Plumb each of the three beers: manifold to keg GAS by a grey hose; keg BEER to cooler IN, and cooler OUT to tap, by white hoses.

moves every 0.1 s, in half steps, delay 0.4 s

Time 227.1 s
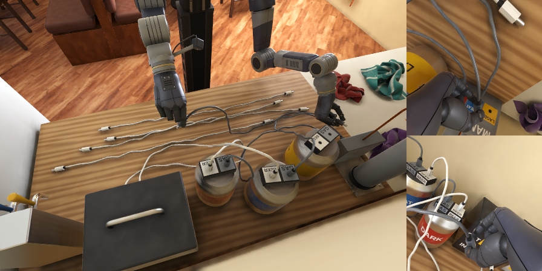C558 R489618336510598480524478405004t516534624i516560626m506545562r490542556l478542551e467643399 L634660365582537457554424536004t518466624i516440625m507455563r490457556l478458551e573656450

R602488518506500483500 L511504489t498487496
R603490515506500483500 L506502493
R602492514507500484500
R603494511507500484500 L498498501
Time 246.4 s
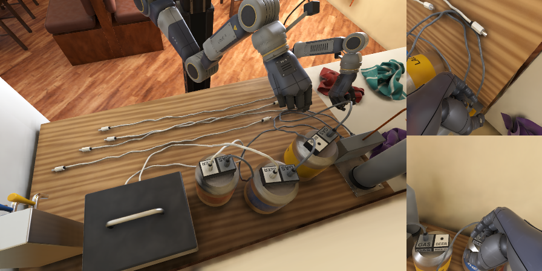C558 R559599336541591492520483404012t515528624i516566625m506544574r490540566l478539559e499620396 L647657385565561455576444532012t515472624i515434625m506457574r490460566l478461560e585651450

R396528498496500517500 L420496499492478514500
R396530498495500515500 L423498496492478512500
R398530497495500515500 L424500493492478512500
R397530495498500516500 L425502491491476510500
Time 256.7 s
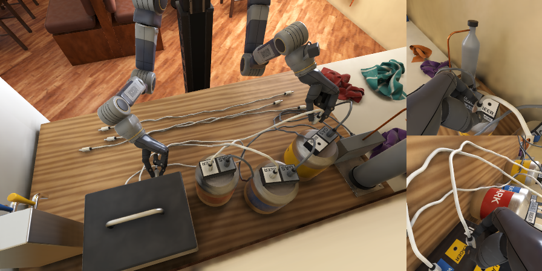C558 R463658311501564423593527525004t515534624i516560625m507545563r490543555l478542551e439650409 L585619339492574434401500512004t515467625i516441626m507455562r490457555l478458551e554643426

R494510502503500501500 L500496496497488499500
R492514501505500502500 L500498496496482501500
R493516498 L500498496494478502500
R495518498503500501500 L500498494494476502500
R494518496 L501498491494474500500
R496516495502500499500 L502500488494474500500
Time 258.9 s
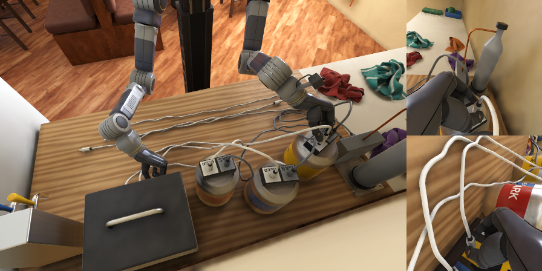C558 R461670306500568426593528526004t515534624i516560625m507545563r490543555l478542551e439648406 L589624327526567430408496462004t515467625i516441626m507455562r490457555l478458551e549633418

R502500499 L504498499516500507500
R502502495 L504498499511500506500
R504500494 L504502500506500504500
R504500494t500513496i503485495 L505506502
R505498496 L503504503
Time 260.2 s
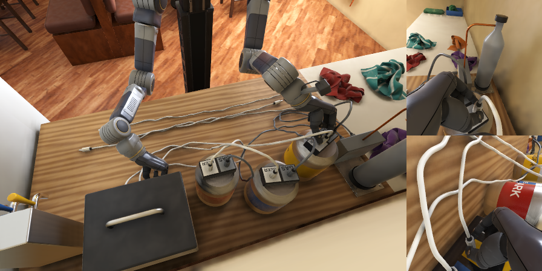C558 R462671303502567425592528527004t515533624i517560625m507545563r490543555l478542551e439647404 L590626326523573436408496461004t515467625i516441626m507455562r490457555l478458551e549630415

R500490500500498500500t502529488i505472487 L492500501
R497494499t502530487i503471485 L491500506500500500500
R494498496 L495500509t503482493i502516494
R494500496 L498502512t504479492i503519493
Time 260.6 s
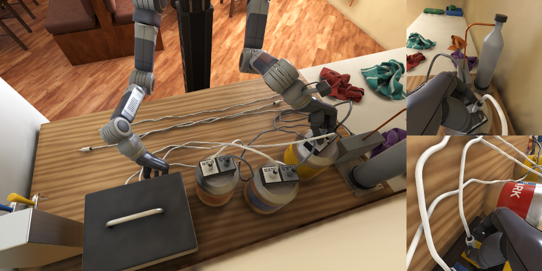C558 R462671303502566425592528527004t516534624i517559625m507545563r490543555l478542551e440647404 L590627326523574436408496461004t516467625i516441626m507455562r490457555l478458551e549629415

R497502497 L503502512t505476491i504522491
R499504498500500500500 L507502508t505474489i505525489
R504502499 L512500502t504471487i504528487
R507498497 L512500497t503474489i503524489
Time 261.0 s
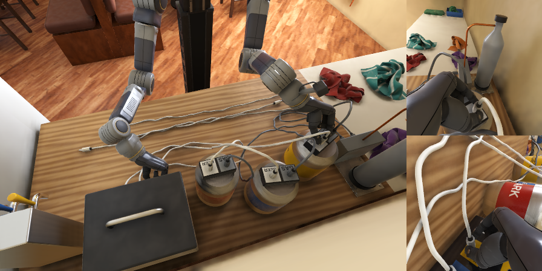C558 R462670303502567426592528528003t516534624i516559625m507545563r490543555l478542551e439646404 L589627326524573436408496461004t514467624i516441626m507455562r490457555l478458551e549630415

R507496495500498500500 L509502494t503471487i505527487
R503494492500496500500 L504502494501500497500t503470487i505529486
R503494490500496500500 L500502496
R504494488500496500500 L497502497
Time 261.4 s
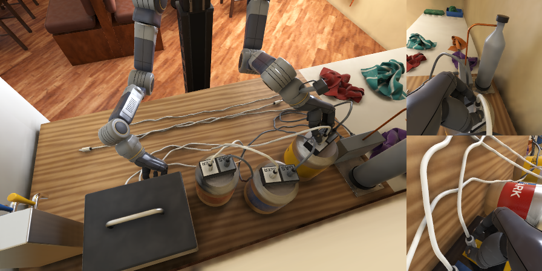C558 R462671303503567426592527528003t515534624i516559625m507545563r490543555l478542551e439646404 L589627327524573436408496461003t516466624i516441626m507455562r490457555l478458551e549631416

R503496486500496500500 L496502500
R502496488500496500500 L495502504
L498504505
R503496492t500529487 L500504504
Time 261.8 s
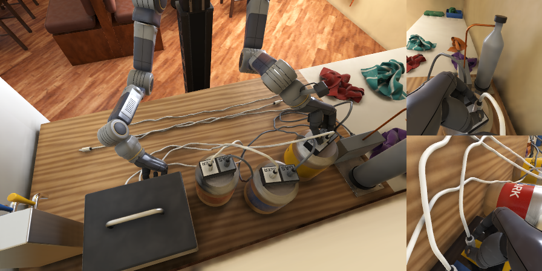C558 R462671302504568426591527530003t516534624i516559625m507545563r490543555l478542551e439645402 L590627326525573437408498461003t516466624i516441626m507455563r490457555l478458551e549630415

R503496497498502501500 L504504505
R502498499496504500500 L506504504
R502498499497504499500 L507504502
L507504502
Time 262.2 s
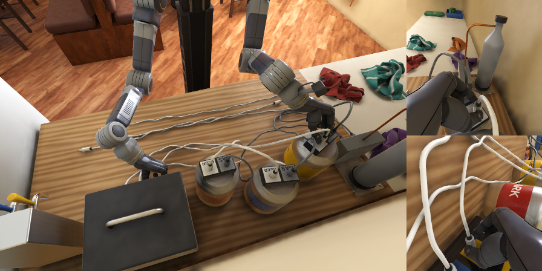C558 R462670301506568427590527533003t517534624i516559625m507545563r490543555l478542551e439644400 L589627327525573437408498461003t515466624i517441626m507455563r490457555l478458551e549630415

L506504500502498499500
L504504499
hold
Rt499529487 L501506504499500498500
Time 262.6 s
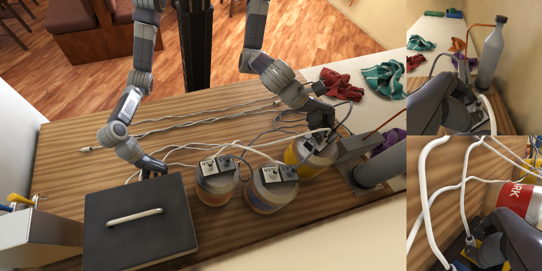C558 R462670301505568427591527531003t517534624i516559625m507545563r490543555l478542551e439645401 L589627327525573436408498462003t515466624i517441626m507455563r490457555l478458551e549630416

L501512504500500496500
L501516502504500494500
L501518502504500494500
L503516501503500497500
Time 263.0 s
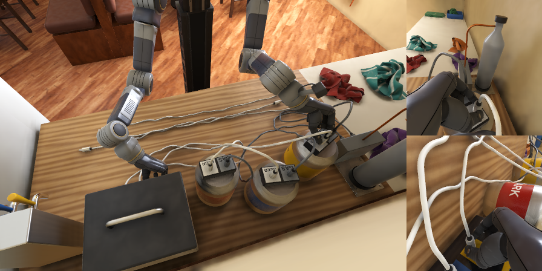C558 R462670302505568427591527531003t516534624i516559625m507545563r490543555l478542551e439645401 L589627326525573437408498461003t516466624i517441626m507455563r490457555l478458551e549630415

L503514503504500499500
L505512502503500501500
L504506500500500506500
L506500500499500509500
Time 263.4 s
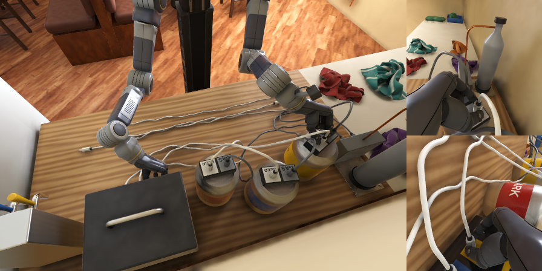C558 R462670302505568427591527531003t516534624i516559625m507545563r490543555l478542551e439645401 L589628327529573437408503461003t516466624i517441626m507455563r490457555l478458551e549631416

L504498500
hold
hold
R501498502
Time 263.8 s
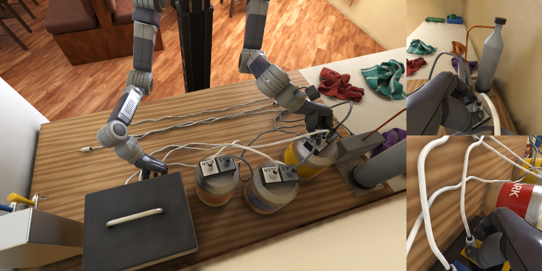C558 R462670302505568427591527531003t516534624i516559625m507545563r490543555l478542551e439645401 L589628327528573438408502461003t516466624i517441626m507455563r490457555l478458551e549631416

hold
hold
hold
R501498502
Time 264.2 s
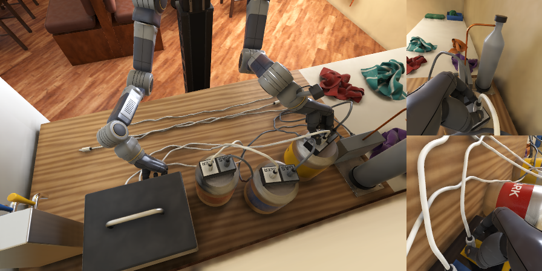C558 R462670302505568427591527531003t516534624i516559625m507545563r490543555l478542551e439645401 L589628326526574438408500461003t516466624i517441626m507455563r490457555l478458551e549631416

hold
hold
hold
R503498501498502501500t499521492i504478491 L503500501t503479492i503521491
R502498499t500506498i501493498 Lt501494498i501506498
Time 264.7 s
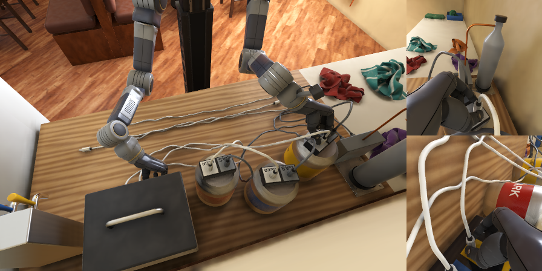C558 R462671302505568426591527531003t515534624i516559625m507545563r490543555l478542551e439645402 L589628326526574438408500461003t516466624i517441626m507455563r490457555l478458551e549631416

R502500499496504500500t500499500i500501500 L502498499t500501500i500499500
R500500504494506500500t500498500i500502500 L501494497t500502500i499498500
R496502517496506500500t500498500i500502500 L501484497502500499500t500503500i499497500
R494502528497504499500 L502474499
R495500530t500499500 L501472502
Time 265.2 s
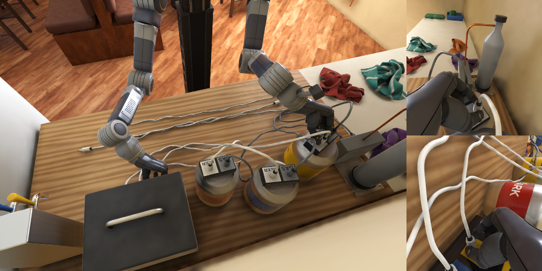C558 R462670302504567426592527530004t515534624i516560625m507545563r490543555l478542551e439645402 L589628326526574438408500461004t516467624i517440626m507455563r490457555l478458551e549631416

R497498525 L500476504m500500502r500500503l500501501
R497498514t500499500m500500501r500500501l500500501 L501488504m500501507r500501503l501502505
Rm500498504r500499504l501498503 Lt500499500m500500506r500502507l500502504
Rm500497505r500497505l500499503 Li499500499m500500503r500501504l501502504
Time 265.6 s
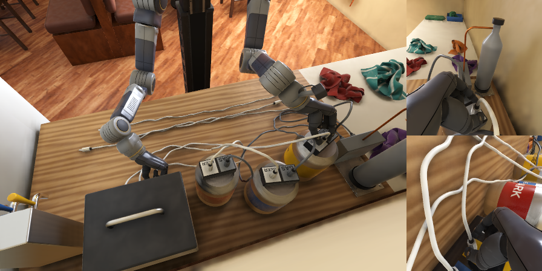C558 R461671304502565424593527525008t515531624i516563626m507545563r490543555l478542551e440649407 L589625325527574438408501461009t515470624i516437626m507455563r490457555l478458551e549628414

Rt500504500i500496500m500499510r500498509l501498507 Lt500496500i500506499m500500506r500501507l501501505
Ri500495500l501499506 Lt500496500i500505500
Rt500504500 Lt499496500l500500503
Rt500501500 Lt499500500i499500500
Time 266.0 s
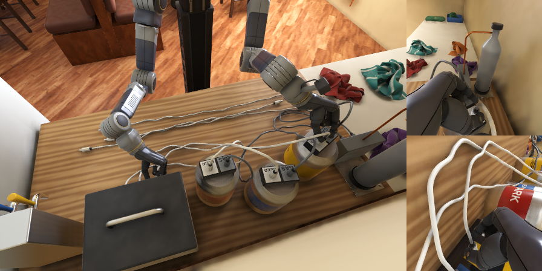C558 R460671307501565424593527525008t515530624i516563626m507545564r490542557l478541552e440650409 L589622325527574438408501461009t515470624i516436626m507456568r490459559l478460554e549627413

Rt500504499i501494498m500500499r500500499l500500499 Lt500496499i500505499r500500499l500500499
Rt501508497i502490496m500500497r500500497l500500497 Lt501491497i502510497m500500497r500500497l500500498
Rt501511496i502488495l501500497 Lt501487496i502512495l501500497
Rt500508497i501491497m500500497r500500497 Li502510496m500500497r500500497
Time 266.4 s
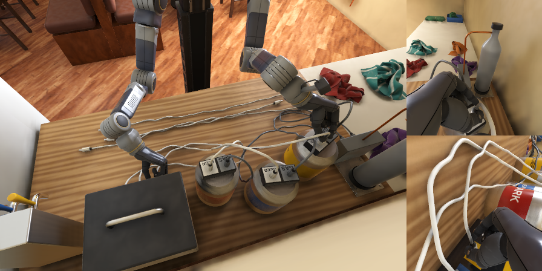C558 R460671307502565424593527525002t515534624i516559626m507543574r490540566l479539559e440650409 L589622325527574438408501461002t515466624i516441626m507456574r490460566l479461559e549627413

Rm500500497r500500497l501501498 Lm500500497r500500497l501499497
Rt501508498m500500497l500500498 Lm500500497r500500497
R502498499i502491497m500500497r500500497l500500498 L501502504m500500497r500500497l500500498
R504498494t501509498m500500497l500500498 L501506504m500500497r500500497l500500498
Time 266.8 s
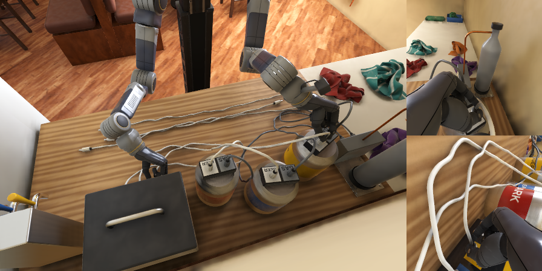C558 R461671307502565424593527525000t516536623i516555624m507544572r490540563l479539557e440650409 L589623325527574438408501461000t515464623i516445625m507456572r490460564l479461557e549627413

R505496490t501510497i502490496m500500497r500501497l500501498 L501512504m500500497l500500498
R507496484i501489496m500500497l500501498 L503520501501500502500m500500497r500499497l500499498
R507496480m500500497 L504528499m500500497
R508494476m500501498r499501498l500501499 L504534499l500499499
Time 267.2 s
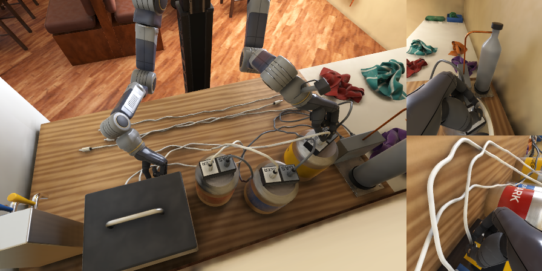C558 R461671307502565424593527525000t516536623i516555625m507544568r490540560l479539554e440650409 L589623325527574438408501461000t515463623i517445624m507456568r490460560l479460554e549627413

R507492474 L506540500m500499498r499499499l500499499
R508490471 L506546498
R507488467 L505550496
R504494466 L506554493
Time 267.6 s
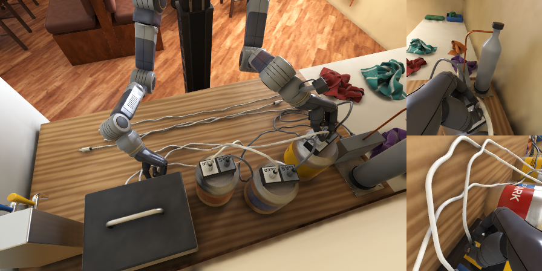C558 R461671306502566424593527525000t518536624i517555625m507544564r491541558l479541552e440649407 L589623326527573437408500461000t516463623i517445624m507456564r491459557l479460552e549628414

R504492466 L506554493
R505492468 L505550496
R507492467 L506548498
R507490469 L504548499
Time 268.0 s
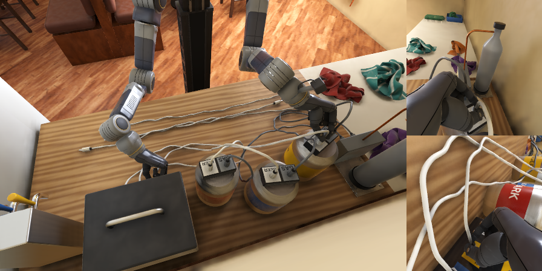C558 R462670305502566425593527526000t519536624i517555624m507545563r490542556l478541551e440648405 L589625326527572436408500461000t518464624i518446624m507455562r490458556l478459551e549629415

R505486468 L503548501
R503486469 L500548500
R500486468 L497548497
R498488467 L496548495
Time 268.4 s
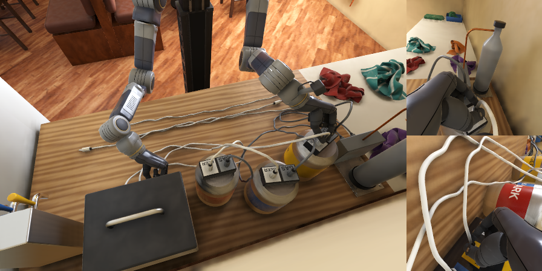C558 R462671305502567425593527526000t519536624i517555624m507545563r490542556l478541551e440647404 L590625326527571435408500461000t519464624i518447624m507455562r490458556l478459551e550630415

R498490467 L498548494
R502490467 L500548496
L503548497
R505490468
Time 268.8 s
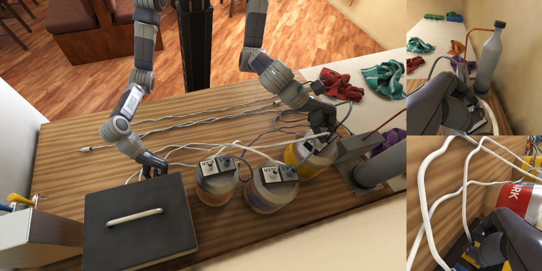C558 R462670305502567426593527527000t520536624i517555624m507545563r490542556l478541551e440647404 L590626326528571435408500461000t520464624i518446624m507455562r490458556l478459551e549630415

hold
hold
R502492482496502500500t497509497i501491497r500501500 L501530497505500502500t497490497i500506498m500500501r500499500
R500494494497502499500t496502499i500499499m500499504r500500503l500500502 L500512500503500501500t496497499i499499500m500501505r500500502l500500503
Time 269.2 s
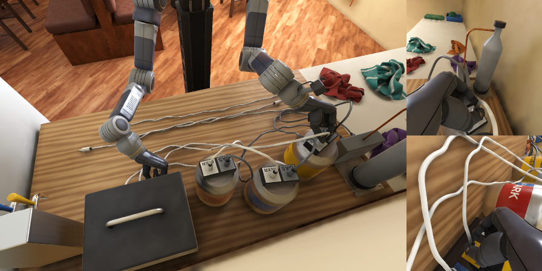C558 R462670305502567426593527527000t520536624i517555624m507545563r490542556l478541551e440647404 L590626326528571435408500461000t520464624i518447624m507455562r490458556l478459551e549630415

R500496500500500500500t496494500i499507500r500498508l500499503 L500504500t496505500i498491501m499502510r500501505l501502507
R502496506t496492501i498510501m499499509l500498505 L500494504500500500500t496508501i497488502m499501506r500502509l500501505
R503486512t496491501i498511501r500500504 L499480513t497509501i498489502l500501503
R504476520499502498500t497493501r500500502 L494464524501502497500m500500502l500500502
R504470526499508496500t499498500i499502500m500500502r500500502l501500502 L491450532510506494500t500502500i500499500m500501503
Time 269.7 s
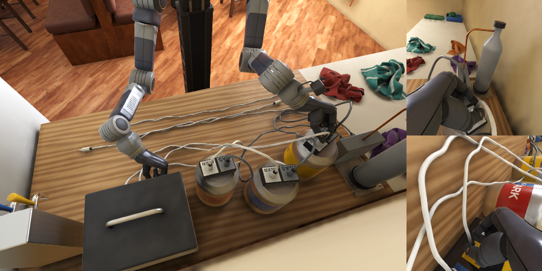C558 R462671305502567426593526526000t519536624i517556624m507544565r490542558l478541553e440648405 L590625326528571436408500461000t518464624i517445624m507456566r490458558l478459553e549630415

R505468528498516494500t500501500 L491442536520510490500m500500503
R507466529496522491500i500499500m500500501l501500502 L495444536525512486500t500499500l501500501
R508468531496524489500 L501454536528516485500
R506472538496526491500l500500501 L512466541528516485500m500500501
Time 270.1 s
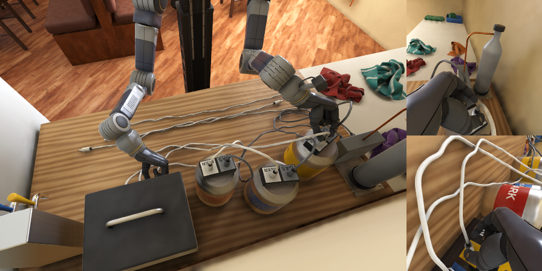C558 R462668306502567426593526526013t515527625i515566625m506543573r490540564l478539557e440649407 L589621328528572436408501462012t515473625i515434626m506456571r490460565l478460557e549630415

R504474543497528493500 L520476546528516485500l500501501
R504476548496528491500 L528486549528518485500
R503478551496526491500 L533492551528518485500
R503480551495526493500 L535498555529516486500
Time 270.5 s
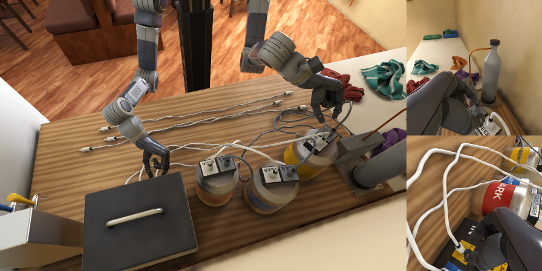C558 R463661313495565424597520511012t515528625i515567625m506543574r490540566l479539559e442653414 L588610336529579447405516472012t515472624i515434626m506457574r490460566l479460559e549627414

R501480551496528495500 L537504556529516486500
R501480551498528494500 L540506557529518486500
R501480551497528493500 L539508560529520486500
R498480550497528493500 L538512563529520486500
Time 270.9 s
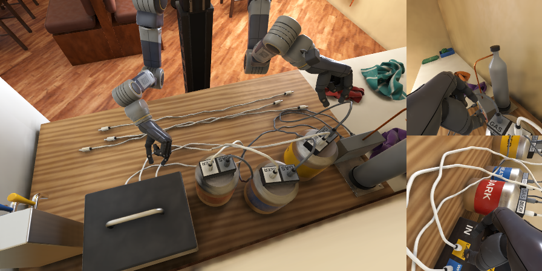C558 R463656323484564425599514490012t515528625i515566625m506543574r490540566l478539559e446658424 L593607346533586461406532490011t515472624i515434626m506457574r490460566l478461560e554631416

R498480550498528494500 L538514563529518486500
R497482548499528496500 L538518563530518488500
R496482545499528496500 L536522565530518488500
R495480543499528496500 L535524566530518488500
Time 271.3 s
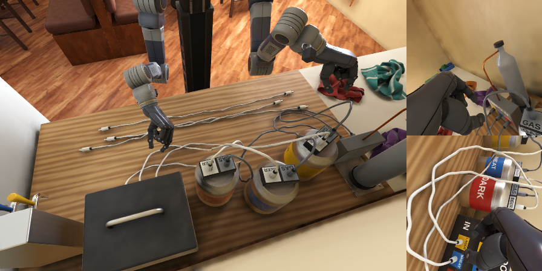C558 R462651335469563429594507466012t515528625i515566625m506543574r490540566l478539559e451662438 L603608361538589477410542514011t515472624i515434626m506457574r490460566l478461560e561639422

R495480543499528496500 L534526564530518488500
R493482542499528496500 L532530565531520490500
R495482541499528496500 L530532566531520490500
R496480538499528496500 L529534564531518490500
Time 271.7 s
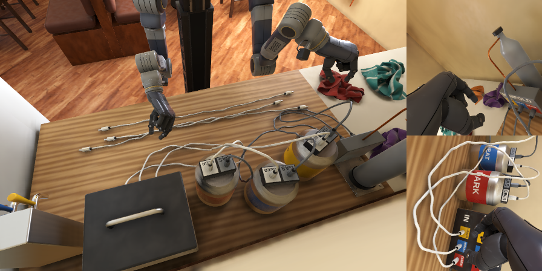C558 R461647346457564436585504447012t515528625i515566625m506543574r490540566l478539559e453663446 L611613376544589492418544536011t515472624i515434626m506457574r490460566l478461560e566646431

R494482535499528496500 L527536563529518491500
R493484533499528498500 L526534561529520491500
R493486531499530498500 L526534561531520492500
R494486528499530498500 L523534558531520492500
